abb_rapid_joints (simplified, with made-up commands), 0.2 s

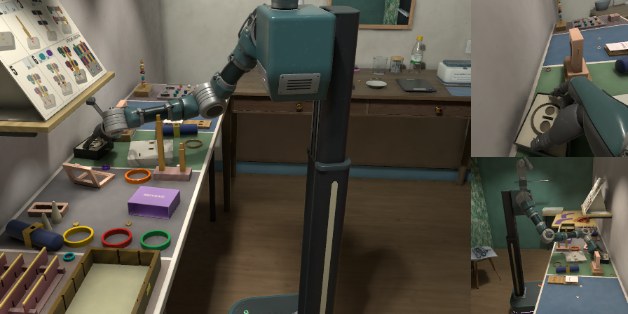R joints 29 25 -31 71 -23 -85 150, 638 -373 50, 67 -28 -69, -37 -93 1, 59, tips 15 -4 125, 15 95 127, 6 45 63, -10 43 56, -22 41 51. Torso joints 766. Base. Camera 326 1226 707, -11 -90 -42, -99 12 0
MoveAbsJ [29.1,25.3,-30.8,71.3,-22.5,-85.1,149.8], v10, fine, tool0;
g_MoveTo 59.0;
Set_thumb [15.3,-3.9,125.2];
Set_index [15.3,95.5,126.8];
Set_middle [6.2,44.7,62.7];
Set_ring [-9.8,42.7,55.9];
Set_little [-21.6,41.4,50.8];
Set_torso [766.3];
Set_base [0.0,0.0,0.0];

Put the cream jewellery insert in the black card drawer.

MoveAbsJ [29.8,25.2,-30.7,70.1,-22.3,-83.7,149.2], v40, fine, tool0;
g_MoveTo 43.8;
Set_thumb [15.7,1.2,126.2];
Set_index [15.4,91.0,127.6];
Set_middle [6.2,44.7,62.6];
Set_ring [-9.9,43.0,55.7];
Set_little [-20.9,40.5,51.4];
Set_base [0.0,-0.1,0.0];
